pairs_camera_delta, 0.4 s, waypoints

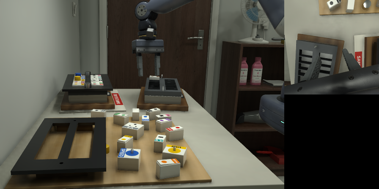R 26 -81 1087, 4 100 7, -92 6 -38, 56. Base. Camera 308, 2 -97 -23

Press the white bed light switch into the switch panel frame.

position x=-22 y=+37 z=-137 rotation rx=+3.3 ry=-16.1 rz=-2.1 | base forward=+0 left=+0 turn_left=+0.0
